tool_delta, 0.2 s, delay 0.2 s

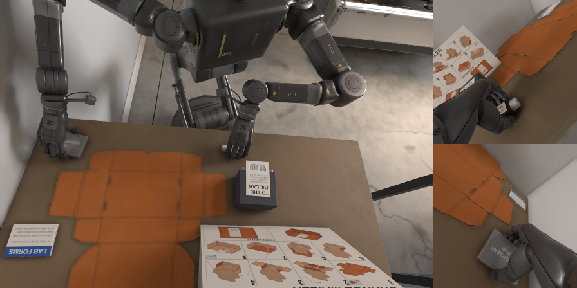R -421 755 326, -10 99 1, -12 0 -99, 74, tips 16 3 125, 21 93 125, 4 93 125, -13 91 121, -27 89 109. L 129 750 326, -5 99 -16, 26 17 95, 30, tips 16 -23 124, 21 -68 125, 4 -68 125, -13 -67 122, -28 -66 109. Base. Camera 1570, 9 90 42, 99 -10 0

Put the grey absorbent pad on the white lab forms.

R497509472501500500485t500513501i500492500m500496500r500498500l500501500 L491519480500500499485t501485496i500508498m500503499r500502499l500501500 B500500500
